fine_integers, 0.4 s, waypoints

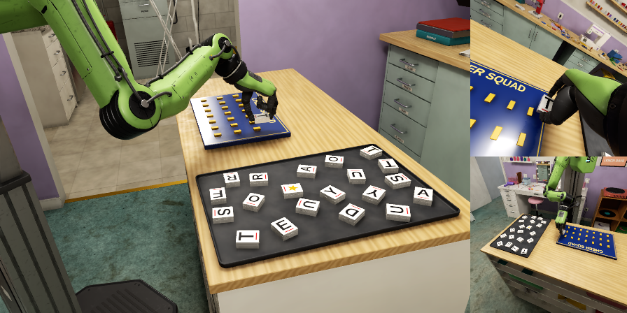R 465 -349 949, 10 6 -99, 68 -73 2, 21, tips 15 22 124, 16 72 125, 6 45 62, -10 43 56. Base. Camera -294 -912 1344, 66 58 -48, 63 -77 -7
46494,-34862,94868,-28990,-11436,-1763,2100,1533,2211,12429,1592,7154,12494,621,4469,6243,-1037,4258,5629,0,0,0

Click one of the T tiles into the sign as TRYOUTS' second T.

46339,-34988,94868,-29026,-11429,-1777,561,1631,3904,12056,1749,5534,12119,699,4371,6307,-1035,4230,5651,-1,0,1174
